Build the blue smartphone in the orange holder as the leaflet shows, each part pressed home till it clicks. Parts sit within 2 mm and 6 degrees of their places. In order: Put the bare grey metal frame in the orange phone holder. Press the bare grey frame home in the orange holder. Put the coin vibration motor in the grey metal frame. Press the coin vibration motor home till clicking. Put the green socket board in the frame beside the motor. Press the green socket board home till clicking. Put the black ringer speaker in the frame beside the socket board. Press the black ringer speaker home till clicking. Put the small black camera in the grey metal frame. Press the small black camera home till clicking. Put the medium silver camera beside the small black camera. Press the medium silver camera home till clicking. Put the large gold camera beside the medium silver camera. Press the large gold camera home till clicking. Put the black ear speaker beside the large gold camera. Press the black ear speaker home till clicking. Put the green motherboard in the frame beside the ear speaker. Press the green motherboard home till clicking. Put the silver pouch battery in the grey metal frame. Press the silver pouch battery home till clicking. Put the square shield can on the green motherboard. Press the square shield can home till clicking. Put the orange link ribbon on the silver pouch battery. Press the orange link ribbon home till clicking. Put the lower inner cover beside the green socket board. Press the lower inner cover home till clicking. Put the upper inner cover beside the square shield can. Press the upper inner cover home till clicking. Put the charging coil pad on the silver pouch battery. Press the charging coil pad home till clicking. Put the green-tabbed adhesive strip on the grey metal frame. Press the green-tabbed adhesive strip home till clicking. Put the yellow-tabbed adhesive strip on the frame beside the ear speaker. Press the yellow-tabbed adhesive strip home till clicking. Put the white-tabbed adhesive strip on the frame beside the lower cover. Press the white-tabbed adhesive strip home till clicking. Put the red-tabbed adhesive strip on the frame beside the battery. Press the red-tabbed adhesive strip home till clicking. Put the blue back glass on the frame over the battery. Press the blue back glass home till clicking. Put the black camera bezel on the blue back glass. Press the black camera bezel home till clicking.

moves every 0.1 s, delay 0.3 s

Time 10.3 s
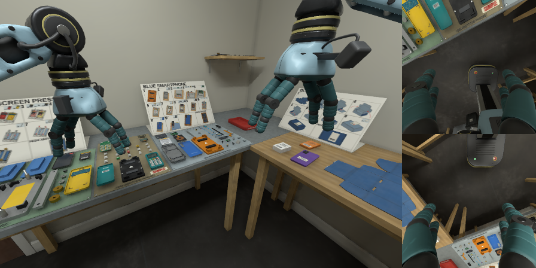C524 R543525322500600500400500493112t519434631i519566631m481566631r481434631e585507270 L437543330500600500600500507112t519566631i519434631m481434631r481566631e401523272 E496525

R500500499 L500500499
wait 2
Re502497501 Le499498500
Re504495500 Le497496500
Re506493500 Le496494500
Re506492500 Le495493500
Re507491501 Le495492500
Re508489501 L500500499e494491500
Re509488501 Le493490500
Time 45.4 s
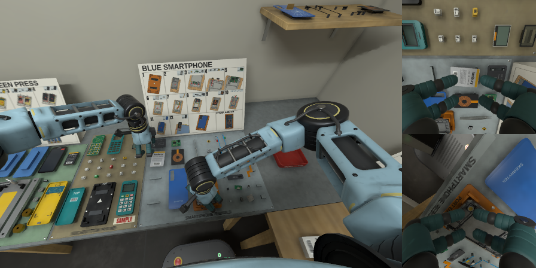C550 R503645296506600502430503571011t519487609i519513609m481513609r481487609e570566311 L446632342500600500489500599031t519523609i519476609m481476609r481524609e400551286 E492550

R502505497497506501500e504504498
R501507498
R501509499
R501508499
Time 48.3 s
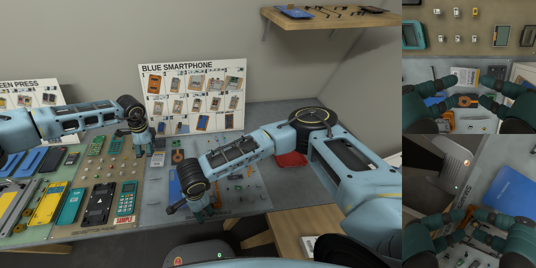C550 R498643289504600494441507581011t519487609i519513609m481513609r481487609e567568311 L446632342500600500489500599031t519523609i519476609m481476609r481524609e400552286 E492550

R549498526503471501500e549480488
R551498527503470501500
R552498527503470501500
R550499526503471500500
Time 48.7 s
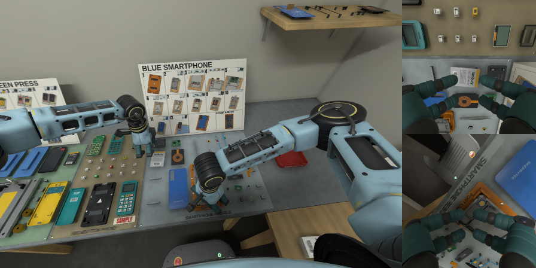C550 R511642297504600499421504561010t519487609i519513609m481513609r481487609e580562309 L446632342500600500489500599031t519523609i519476609m481476609r481524609e400552286 E492550

R547499524503472500500
R539499520502477500500
R529500515502483500500
R519502510501489500500
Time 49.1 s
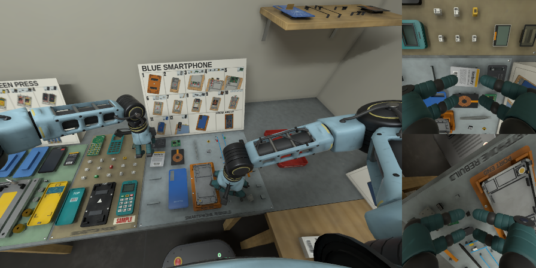C550 R526642305502600503406501534010t519487609i519513609m481513609r481487609e594558303 L445632342500600500489500599031t519523609i519476609m481476609r481524609e400552286 E492550

R511503506501493500500
hold
R502501500
hold
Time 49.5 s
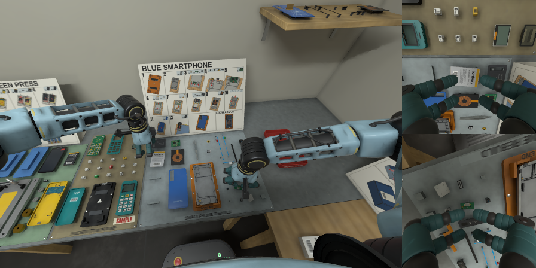C550 R536642311500600505401500513010t519487609i519513609m481513609r481487609e604556294 L445632342500600500489500599031t519523609i519476609m481476609r481524609e400552286 E492550

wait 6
R499499499
hold
hold
hold
R499505499
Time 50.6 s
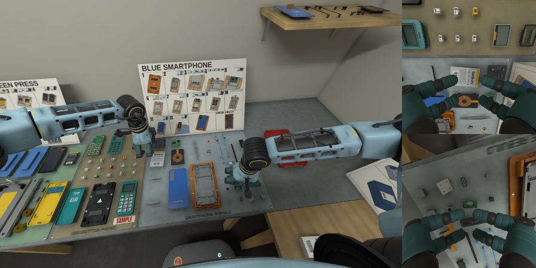C550 R537643311501600505401500512010t519487609i519513609m481513609r481487609e605556294 L445632342500600500489500599031t519523609i519476609m481476609r481524609e400552286 E492550

R499511500500499500500
R498515500
R499516501e493504506
R499514500
R500511500
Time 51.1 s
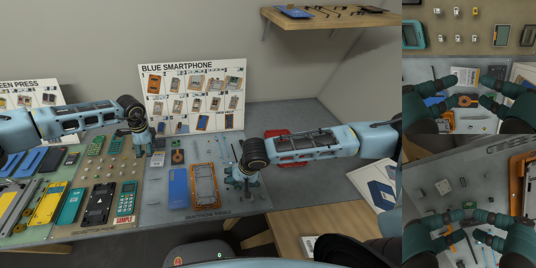C550 R537645311501600505401500512010t519487609i519513609m481513609r481487609e604557295 L445632342500600500489500599031t519523609i519476609m481476609r481524609e400552286 E492550

R500507499
R500505499
hold
hold
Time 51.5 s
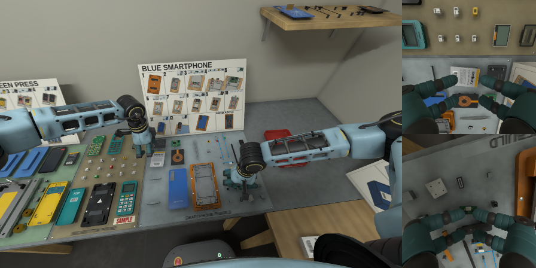C550 R536650311501600505401500512010t519487609i519513609m481513609r481487609e602558296 L445632342500600500489500599031t519523609i519476609m481476609r481524609e400552286 E492550

Rt500500501
hold
hold
Rt500504501i500496501m500495500r500505500
hold
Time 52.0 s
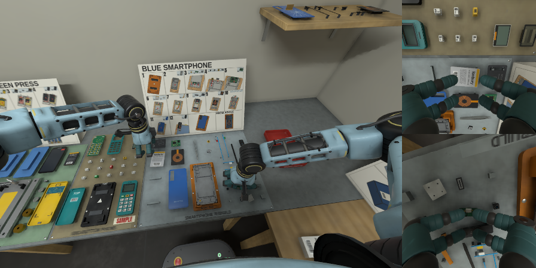C550 R536651311501600505401500511010t519487609i519513609m481513609r481487609e602559297 L445632342500600500489500599031t519523609i519476609m481476609r481524609e400552286 E492550

Rt500504501i500495501m500495500r500505500
Rt500504501i500495500m500495500r500505500
Rt500504501i500501500m500495500r500505500
Rt500500499i500499499m500499499r500501499
Rt500501499i500497498m500498498r500502498
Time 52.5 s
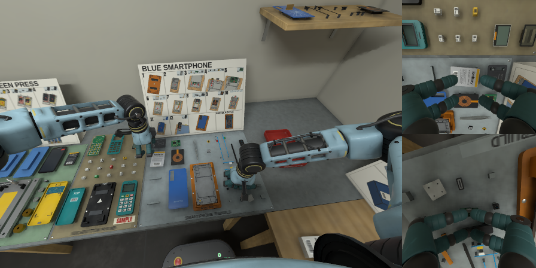C550 R536651311501600505401500511001t519492608i519509609m481509609r481491609e602559297 L445632342500600500489500599031t519523609i519476609m481476609r481524609e400552286 E492550

Rt500500499i500496498
Rt500502500i500495499m500497498r500503498
hold
hold
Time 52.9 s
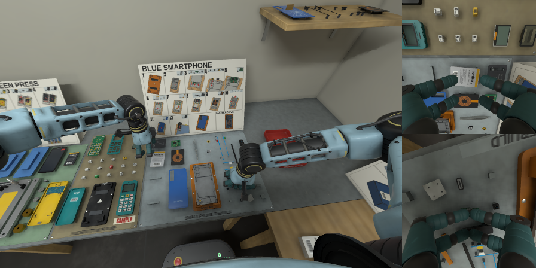C550 R536651311500600505401500511000t519493608i519509608m481507609r481493609e602559297 L445632342500600500489500599031t519523609i519476609m481476609r481524609e400552286 E492550

R501498500
R500495500
R498488499
R492482496500498500500
R477481489500495500500
